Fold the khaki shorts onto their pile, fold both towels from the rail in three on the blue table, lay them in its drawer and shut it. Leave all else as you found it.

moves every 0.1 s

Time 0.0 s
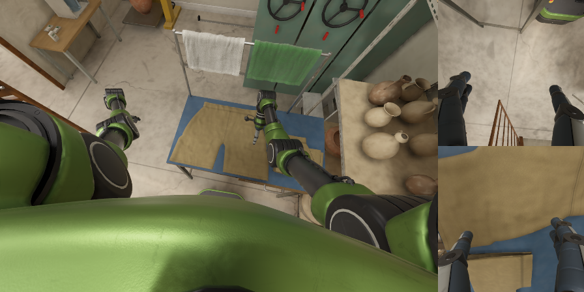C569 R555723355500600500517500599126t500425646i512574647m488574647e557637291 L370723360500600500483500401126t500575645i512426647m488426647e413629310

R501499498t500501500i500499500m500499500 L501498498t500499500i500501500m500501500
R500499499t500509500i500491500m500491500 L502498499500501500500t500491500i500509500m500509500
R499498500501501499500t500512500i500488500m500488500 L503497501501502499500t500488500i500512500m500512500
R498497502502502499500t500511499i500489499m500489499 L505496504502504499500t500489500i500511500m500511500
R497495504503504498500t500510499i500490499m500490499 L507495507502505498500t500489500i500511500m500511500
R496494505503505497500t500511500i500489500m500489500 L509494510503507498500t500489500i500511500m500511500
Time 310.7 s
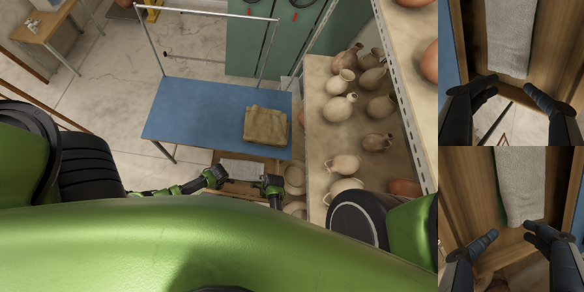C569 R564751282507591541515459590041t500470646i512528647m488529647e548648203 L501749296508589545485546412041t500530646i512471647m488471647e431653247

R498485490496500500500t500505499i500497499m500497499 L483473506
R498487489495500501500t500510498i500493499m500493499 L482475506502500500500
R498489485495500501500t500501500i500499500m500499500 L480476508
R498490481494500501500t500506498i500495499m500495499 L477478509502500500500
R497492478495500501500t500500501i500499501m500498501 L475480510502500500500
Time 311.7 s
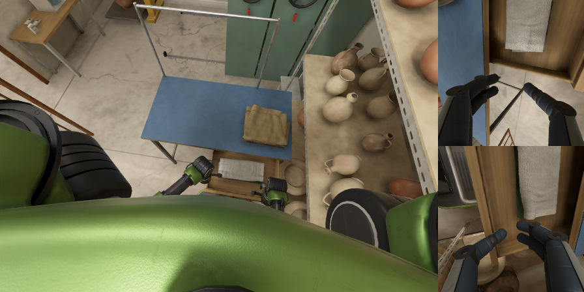C569 R562744269505596528516471594016t500484645i512517646m488517646e546645195 L484732303509587548485549414041t500530646i512471647m488471647e423649233

R499499493t500503499i500498499m500498499 L492496503
R500500497499500500500t500509497i500493498m500493498
R500500499t500501500i500498500m500499500
Rt500502500i500497500m500498500
Rt500495502i500502501m500503501
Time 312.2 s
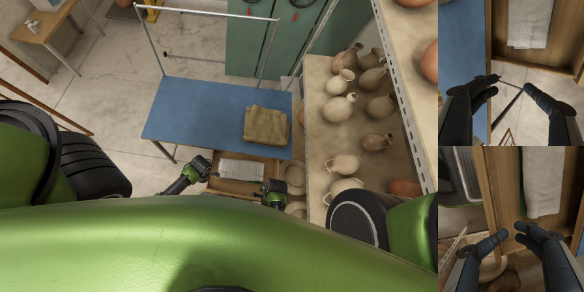C569 R562743267505596527516473595009t500487644i512513646m488513646e546644194 L482731303509587549485550415041t500530646i512471647m488471647e423648232

Ri500502501m500502501
hold
hold
L501500501
R500500501
hold
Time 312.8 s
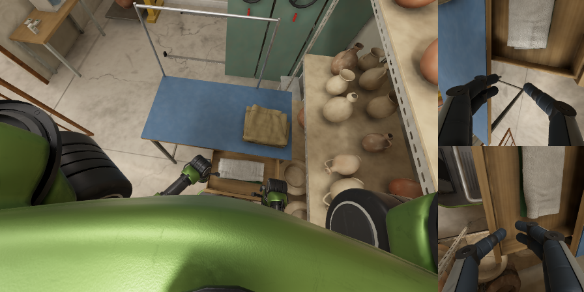C569 R562743267505596527516472595014t500484645i512515647m488515647e546644195 L482731304509587549485550415041t500530646i512471647m488471647e423649232

hold
hold
R500500498
R499500495t500504499i500497499m500497499 L500500500
R499500491499500500500t500503500i500497500m500497500
R498500487498500500500t500504499i500496499m500497499
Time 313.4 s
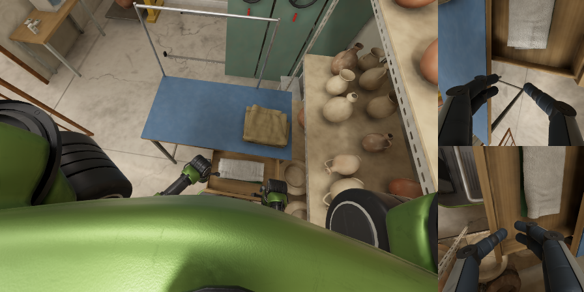C569 R561743266505596527516473595010t500486645i512513646m488514646e546644194 L482731304509587549485550415041t500530646i512471647m488471647e423649232

R497501483t500511496i500491497m500491497
R496502479497500501500t500501500i500499500m500499500
R496503476497500501500t500507497i500494498m500494498
R496504474496500501500t500497503i500502502m500501502
R496505473t500501500i500499500m500499500
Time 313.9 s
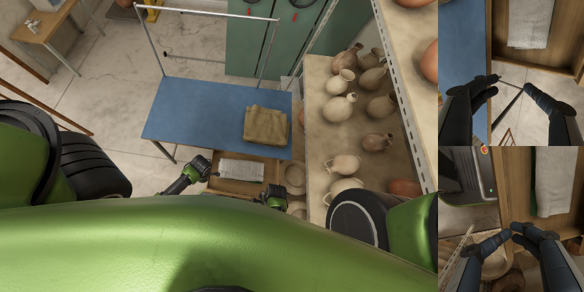C569 R560744258504597523516476596000t500493643i512507645m488508645e545642190 L482731304509587549485550415041t500530646i512471647m488471647e423649232

R496507473496500500500t500496503i500503502m500502502
R496510472t500498501
R495513471497500501500
R495517473497500501500t500499500
R496521475
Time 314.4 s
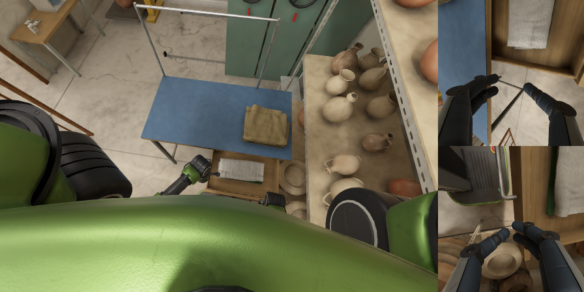C569 R558748248503598519516480597003t500489645i512510647m488510647e543639187 L482731304509587549485550415041t500530646i512471647m488471647e423649232

R497524480498500500500
R498526485
R499528491
R499530494
R500532497501500500500
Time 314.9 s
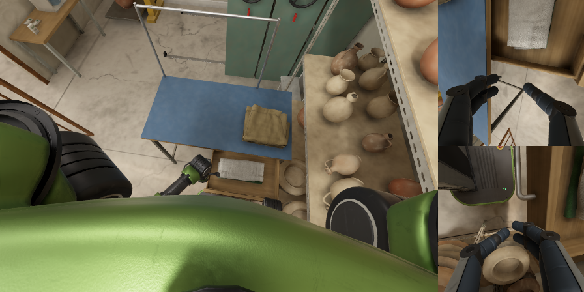C569 R557759242503598518516482597004t500489645i512510647m488510647e542641189 L482731304509587549485550415041t500530646i512471647m488471647e423649232

R500533498
R500532500502500500500
R500529501
R500525503
R500520504501500500500
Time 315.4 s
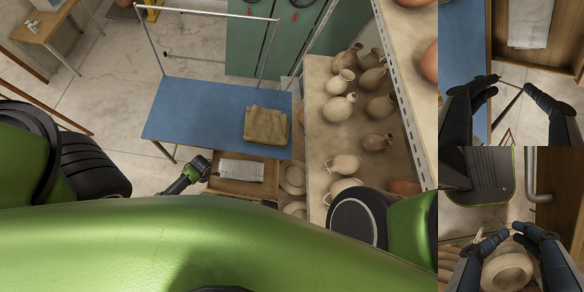C569 R557771242503598520516480597004t500489645i512510647m488510647e543645197 L482731304509587549485550415041t500530646i512471647m488471647e423649232

R501515504
R501511503
hold
hold
R500501501
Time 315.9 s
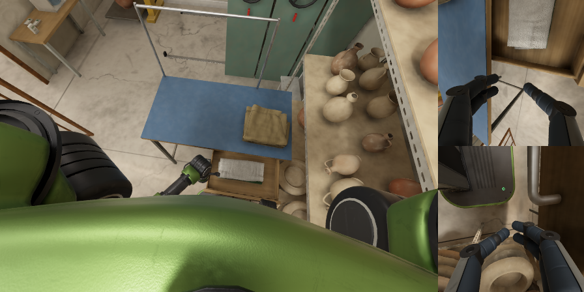C569 R557775243503598520516479597004t500489645i512510647m488510647e544647201 L482731304509587549485550415041t500530646i512471647m488471647e423649232

hold
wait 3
R500500501
R500500502501500500500
R500501504
R501501505
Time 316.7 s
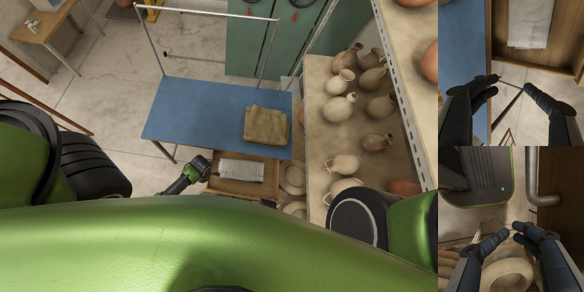C569 R557775244503598521516479596004t500489645i512510647m488510647e545647201 L482731304509587549485550415041t500530646i512471647m488471647e423649232

R501501507501500499500
R502501509
R502501512502500499500
R503501514503500500500
R503501517504500500500
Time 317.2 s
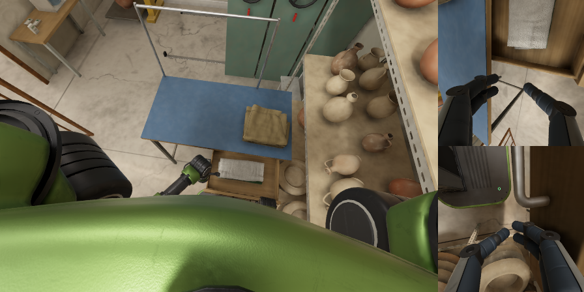C569 R558776248504597523516477596004t500489645i512510647m488510647e546648202 L482731304509587549485550415041t500530646i512471647m488471647e423649232

R503501520505500500500
R503501522505500499500
R505501528505500499500
R505501531504500499500m500503500
R506501533504500499500
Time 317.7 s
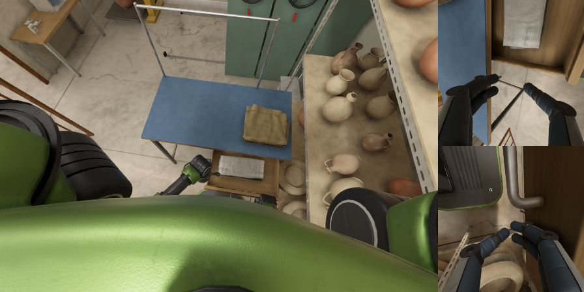C569 R559776255505596529516471594001t500489645i512508646m488507646e547649206 L482731304509587549485550415041t500530646i512471647m488471647e423649233

R506501533504500499500i500504500
R506501534504500499500m500505501
R506501535504500499500m500506501
R506500535504500499500i500505501
R506500535504500499500m500506501
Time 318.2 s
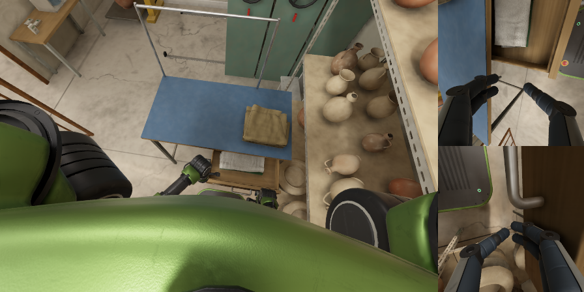C569 R561777266506593535515464592002t500489645i512509646m488508646e549651211 L482731304509587549485550415041t500530646i512471647m488471647e423649232

R506500534504500499500i500505502m500506502
R506500535505500500500i500505502
R506500534505500500500
R506500533504500500500i500504501m500505501
R506500532504500499500
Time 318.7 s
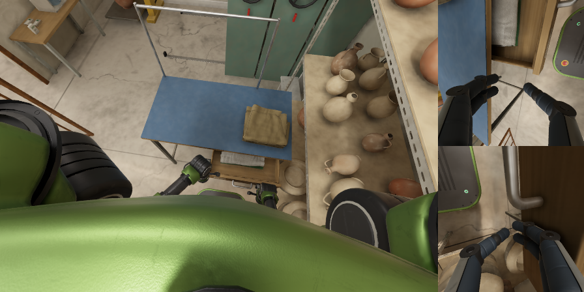C569 R563777276507591541515459590004t500489645i512510647m488510647e551652216 L482731304509587549485550415041t500530646i512471647m488471647e423649232

R506500532504500499500
R506500531504500499500
R506500531504500500500
R506500531504500500500i500504501
R506500531504500500500i500505501
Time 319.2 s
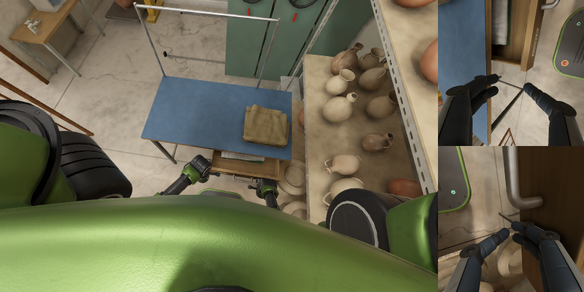C569 R565778287508589546514454587003t500489645i512509646m488509646e552654222 L482731304509587549485550415041t500530646i512471647m488471647e423649232

R506500531504501499500
R506501531504501499500m500507502
R506500531504501499500
R506501531504500500500i500506502
R505500530504500500500i500506502
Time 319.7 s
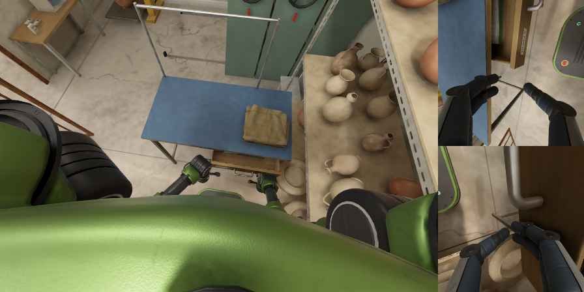C569 R567778295509586550514449585003t500489645i512509646m488509646e554655229 L482731304509587549485550415041t500530646i512471647m488471647e423649232

R506500530504500500500m500508503
R505500529504500499500i500506502
R505500528
R505500526503500499500i500506502
R505500524503500500500
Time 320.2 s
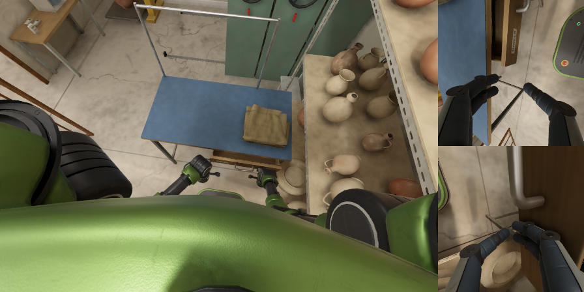C569 R568779305510584554514445582004t500489645i512510647m488510647e555655236 L482731304509587549485550415041t500530646i512471647m488471647e423649232

R504500521503500500500
R504500518
R503500515i500505501m500506501
R503499512501500500500
hold
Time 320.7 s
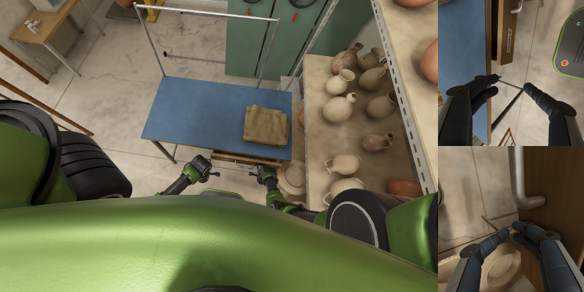C569 R569779309510582556513443581004t500489645i512510647m488510647e556655240 L482731304509587549485550415041t500530646i512471647m488471647e423649232

hold
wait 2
R502499508
R502499511
R503499515
R503499517
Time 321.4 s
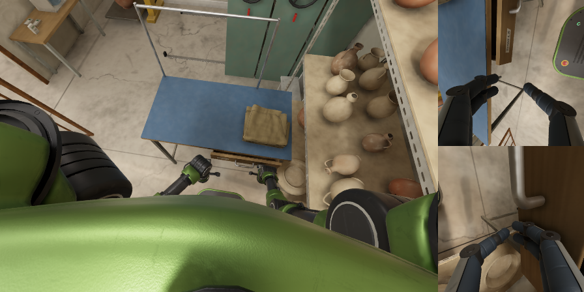C569 R569779311510582556513443581004t500489645i512510647m488510647e556655242 L482731304509587549485550415041t500530646i512471647m488471647e423649232

R504499518
R504499518i500505501
R504499518
R504499517m500506502
R503499516
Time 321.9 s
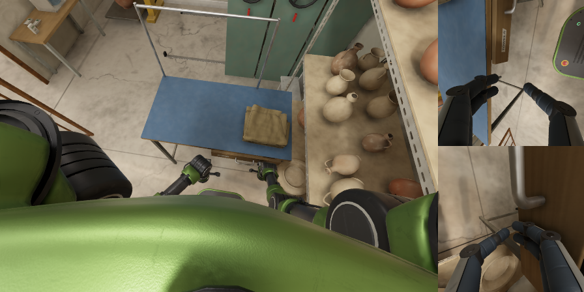C569 R570779316510582556513443581004t500489645i512510646m488510647e557654247 L482731304509587549485550415041t500530646i512471647m488471647e423649232

R503499515
R503499514
R503499513i500504502
R503499511
R502499510
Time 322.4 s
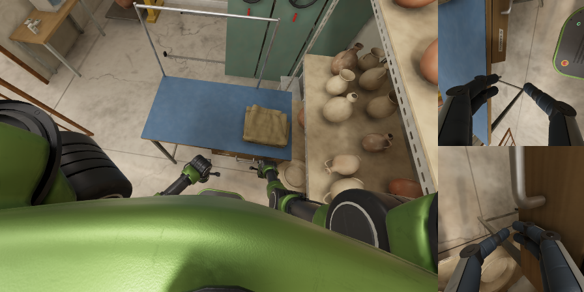C569 R571779319510582556513443581004t500489645i512511647m488510647e558654251 L482731304509587549485550415041t500530646i512471647m488471647e423649232

R502499509m500505501
hold
hold
Ri500504501m500505502
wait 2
R502499506i500504501m500506502
R502499507
R502499508
R502499509
R502499510i500505501
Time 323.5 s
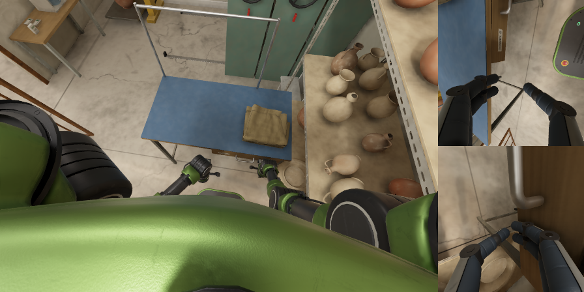C569 R571779320510582557513443581002t500489645i512509646m488509647e558654253 L482731304509587549485550415041t500530646i512471647m488471647e423649232

Rm500507502
hold
Ri500507502m500508502
Rm500509502
Ri500508502
Rm500510503
Ri500509503
Rm500511503
R502500506i500510503
R501499503m500511503 Lt500501500i500499500m500498500
R500499498i500510503m500511503
R499498492t500497500i500512502m500514502 Lt500502500i500498500m500498500
R498496485i500511502m500513502 Li500498500
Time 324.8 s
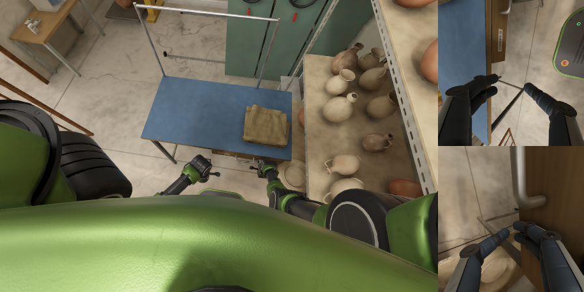C569 R571779319510582557513443581008t500489645i512513648m488513648e558654250 L482731304509587549485550414043t500531646i512470647m488470647e423649231

R497495479499501500500t500496500i500510501m500512501 Lt500503500i500497500m500498500
R496494473t500496500i500504499m500508500 Li500498500
R495492469498500500500t500495500i500499498m500500498 Lt500502500i500498500m500498500
R495490470t500496500i500497498m500495498 Lm500498500
R495487471t500494500i500500499m500497499 Lt500502500i500498500m500497500
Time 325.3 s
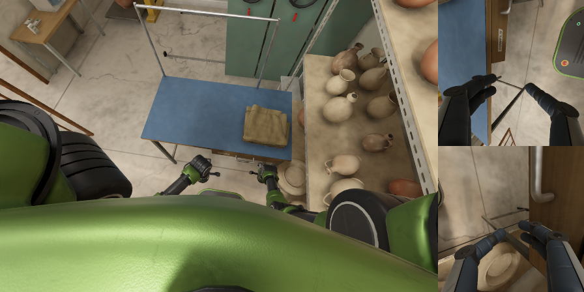C569 R569776309510583555514444582022t500482645i512520647m488522647e555655238 L482731304509587549485550414049t500534646i512468647m488468647e423649232

R495483474499500500500t500496500 Li500498500m500498500
R495478475499500501500t500495500i500504500m500502500 Lt500503500i500497500m500498500
R495473477498500501500t500496500m500503500
R496470478t500496500i500504500m500504500 Lt500502500i500497500m500498500
R496468481t500496500i500504500m500504500 Li500498500m500498500
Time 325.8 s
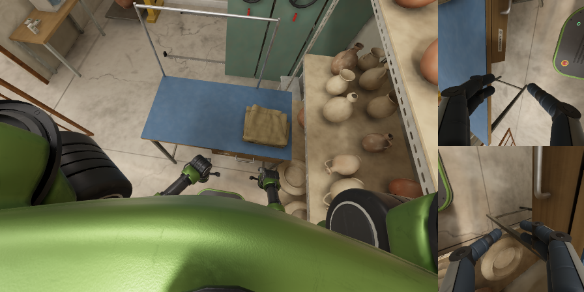C569 R567768300509584553514446583031t500475645i512523646m488523647e552654222 L482731304509587549485550415054t500537646i512465647m488465647e423649232

R496468483499500500500t500496500i500504500m500504500 Lt500502500i500498500m500497500
R496468485499500500500t500496500i500505500m500505500
R497468486498500500500t500497500 Lt500503500i500498500m500497500
R497468488t500495500i500505500m500505500 Lm500498500
R497468489 Lt500502500i500497500m500498500
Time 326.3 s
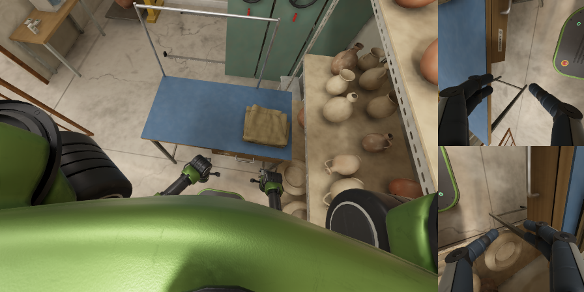C569 R566755294509585551514448584043t500469646i512530647m488530647e550651210 L482731304509587549485550415060t500539646i512462647m488462647e423649232

R497467490499500500500t500495500i500505500m500505500 Li500498500
R497467490 Lt500502500i500497500m500498500
R497468492499500500500t500495500i500505500m500506500 Li500498500m500498500
R498470494499500500500m500504500 Lt500503500i500498500m500497500
R498474496t500494500i500506500m500506500 Lm500498500
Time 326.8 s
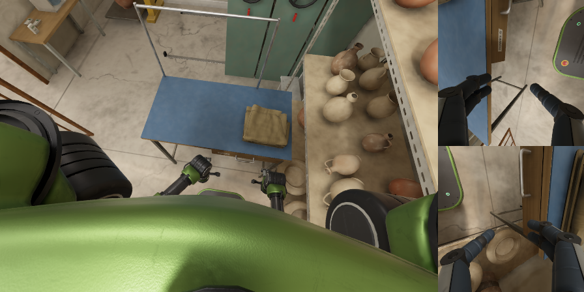C569 R565743290509586550514449585056t500463645i512536647m488536647e549648201 L482731304509587549485550415065t500542646i512459647m488459647e423649232

R499478497499500500500t500496500i500504500m500503500 Lt500502500i500498500m500498500
R499483498t500494500i500506500m500506500
R499488499t500496500
R500493499 Lm500499500
hold
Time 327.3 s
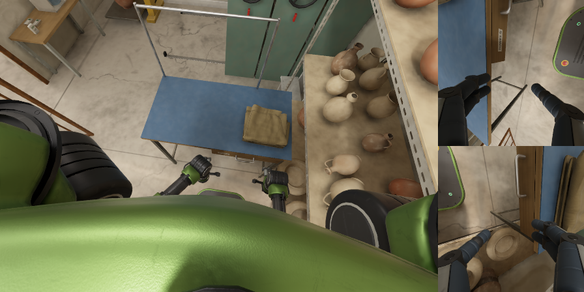C569 R564736290509586550514450585069t500456646i512542647m488543647e549646199 L482731304509587549485550415068t500543646i512458647m488458647e423649232

hold
R500499500
hold
hold
hold
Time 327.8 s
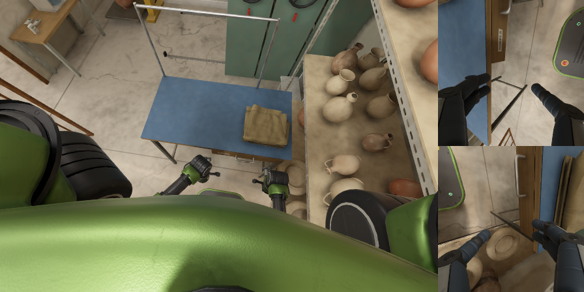C569 R564736289509586550514450585070t500456645i512543647m488543647e548646198 L482731304509587549485550415069t500543646i512458647m488457647e423649232

hold
hold
hold
hold
hold
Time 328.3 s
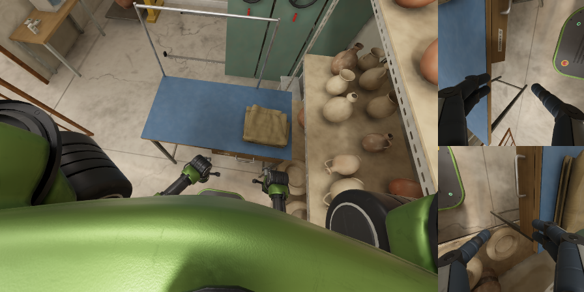C569 R564736290509586550514450585070t500456645i512543647m488543647e548646198 L482731304509587549485550415069t500543646i512458647m488457647e423649232

done
